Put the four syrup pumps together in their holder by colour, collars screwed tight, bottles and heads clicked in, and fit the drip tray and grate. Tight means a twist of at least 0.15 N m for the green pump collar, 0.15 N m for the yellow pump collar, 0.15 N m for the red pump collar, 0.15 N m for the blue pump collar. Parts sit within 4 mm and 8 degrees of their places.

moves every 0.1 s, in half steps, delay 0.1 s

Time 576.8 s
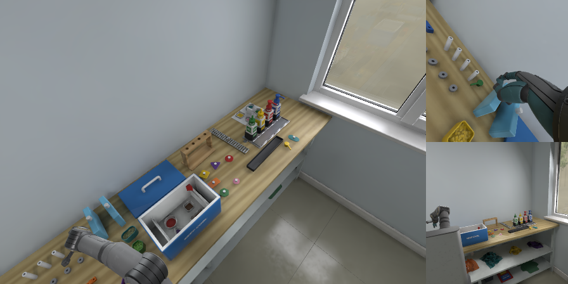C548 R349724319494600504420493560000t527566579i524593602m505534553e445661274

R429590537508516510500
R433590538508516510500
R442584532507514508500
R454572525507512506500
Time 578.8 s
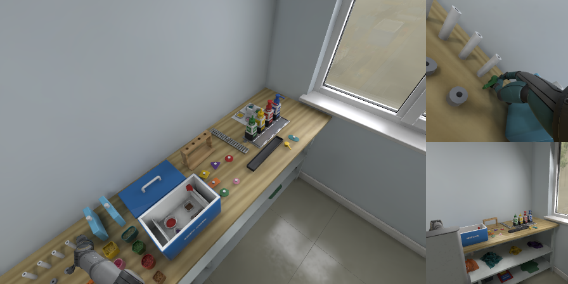C548 R333762324487598513432481571000t527566579i524595601m505534553e423687269

R541500462e503452460
R541502462e500458452
R541502462i499497501e498464442
R541502462i499496502e496470437
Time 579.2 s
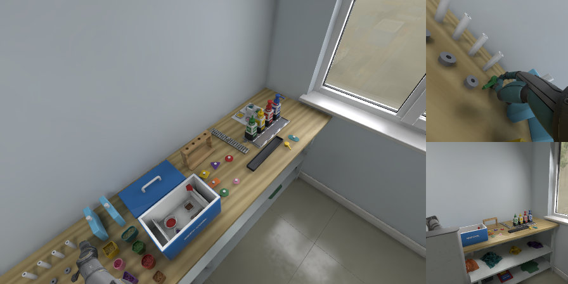C548 R340762317487598513432481571000t527566579i525593601m505534553e423678261

R541502462e496478431
R539498463e496482431
R536492466
R526466479
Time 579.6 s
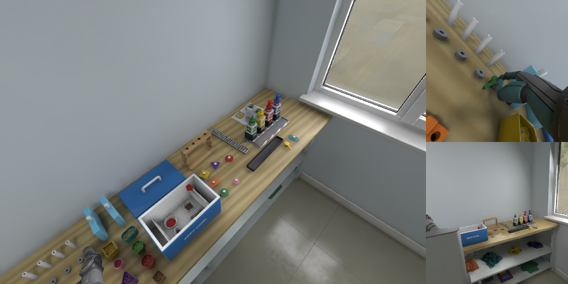C548 R346761310487598513432481571000t527566579i524593602m505534553e422673249

R513438490i500497501e542442524
R504422500i500501500e555436551
R503426501i501502499e552448548
R502450499i500503499e533468530
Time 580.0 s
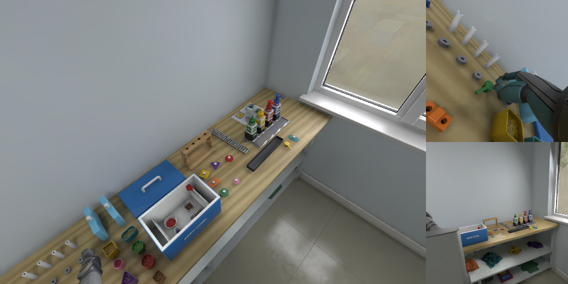C548 R349753307487598513432482571000t527566579i524590603m505534553e427665248

Re517484515
hold
hold
hold
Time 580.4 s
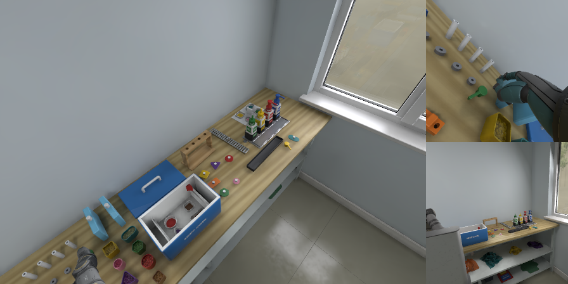C548 R350747307487598513432482571000t527566579i524592602m505534553e432661252

hold
Rt500494507i500499500m500499504
Rt498476520i498498501m500498518
Rt492450527i497498502m500522545
R501498502t489436519i497498502m500550547
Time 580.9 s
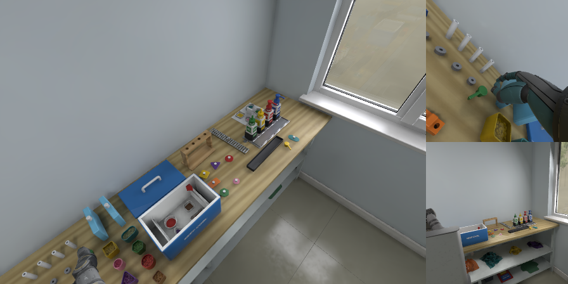C548 R350747307487598513432482571000t527554591i523591603m505531564e432661252

Rt487444506m501551532
Rt491465497
Rm501519500
hold
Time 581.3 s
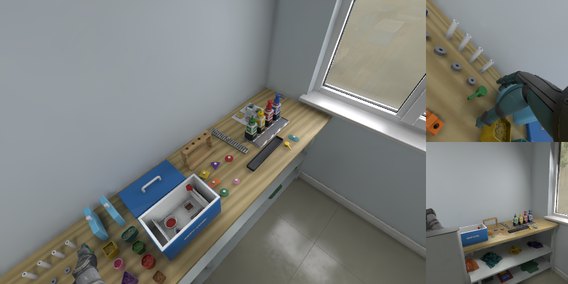C548 R349747307487598513432482571080t514494604i521590604m505581606e432661252

hold
hold
Rt500499500
R501498502499498498500t500507501i499497501m500497500
R493488505503492490500t500513501i499492501m500492500
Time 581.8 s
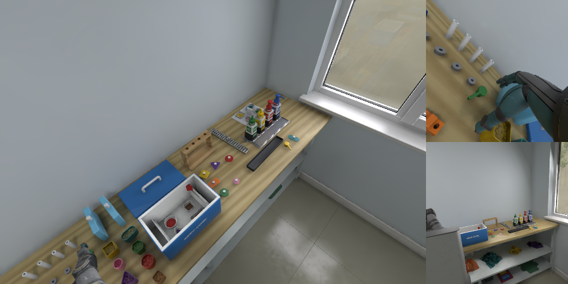C548 R349747307488598513432482571081t513490603i520590604m506589605e432661252

R485478510506486483500t500516501i500488501m500488500
R466478522509478475500t500513500i500488500m500488500
R452490530506474472500t500512500i500489500m500488500
R450504535489472483500t500507500i500489500m500488500
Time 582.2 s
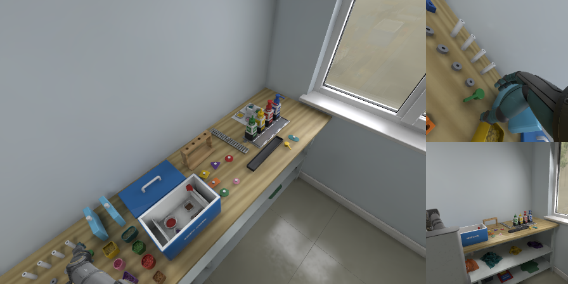C548 R346744309497599516424488563058t513506604i520576605m506577605e433662259

R456512535473476498500t500508500i500497500m500497500
R462516535472480505500t501516498i500494500m500494499
R467518530480484504500t500501500i500497500m500497500
R478516520489488500500t500507499i500494499m500494499
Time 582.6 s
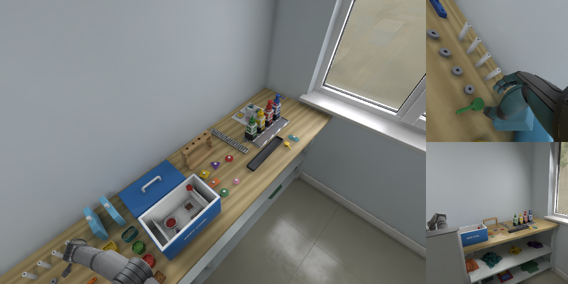C548 R338746315500600503415498553037t513519604i520568605m506568605e432674274

Rt499493501i500499500m500499501
hold
Rm500501500
hold
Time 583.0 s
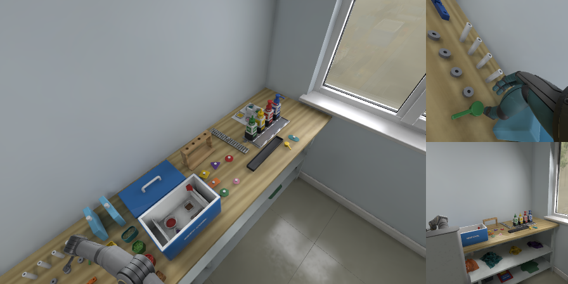C548 R336748316500600500413500550039t512515605i520566605m506566606e431681278

R503502501
R509518496
R514536492
R513546490498498501500
R508544493
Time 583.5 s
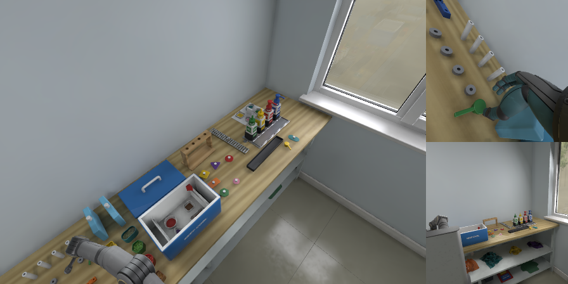C548 R337751316500600500413500550040t512513605i520566605m506566605e431681278

R506542498
R502536499
R502524499
hold
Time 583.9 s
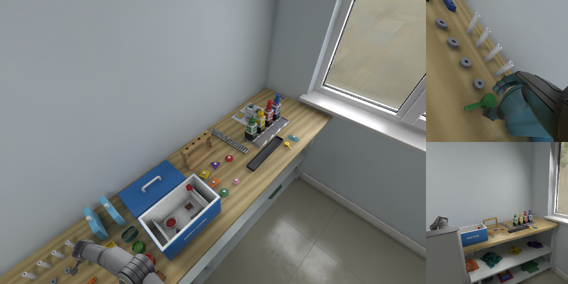C548 R338759315500600499413500549040t512513605i520566605m506566605e430683279

hold
hold
Rt501504500i500497500m500498501
Rt501506500i500495500m500496501
Ri500495500m500495500
